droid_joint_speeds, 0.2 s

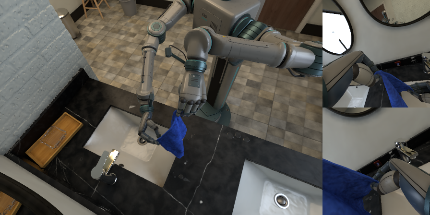R joints 83 -8 75 43 7 -11 -8, 649 298 952, -16 94 -31, 99 17 -1, 0, tips 15 38 123, 22 53 120, 4 50 124, -13 48 119, -27 59 108. L joints 148 64 55 114 -82 -111 134, 559 331 1154, 38 10 -92, -55 -78 -31, 0, tips 15 -40 123, 20 -53 120, 4 -48 123, -12 -47 120, -28 -50 106. Torso joints 765. Camera 719 540 1643, -22 -46 -86, -83 56 -9

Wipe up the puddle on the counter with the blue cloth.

[0.00, 0.00, 0.00, 0.00, 0.00, 0.00, 0.00, 1.00, 0.000, 0.000, 0.000, 0.002, 0.018, 0.004, 0.000, 0.000, 0.000, 0.000, 0.000, 0.000, 0.000, 0.000, 0.000, 0.00, 0.00, 0.00, 0.00, 0.00, 0.00, 0.00, 1.00, 0.000, 0.000, 0.000, 0.000, 0.000, 0.000, 0.000, 0.000, 0.000, 0.000, 0.000, 0.000, 0.000, 0.000, 0.000, 0.000]
